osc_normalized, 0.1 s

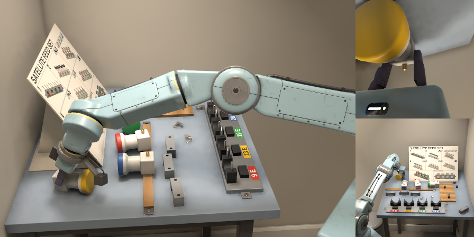R 740 422 41, 41 17 -90, -38 92 0, 43. Base. Camera -3 929 692, 53 -69 -49, -80 -61 -1

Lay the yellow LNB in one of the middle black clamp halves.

[0.000, -0.006, 0.069, 0.008, 0.008, -0.006, 0.07, 0.000, 0.000, 0.000]
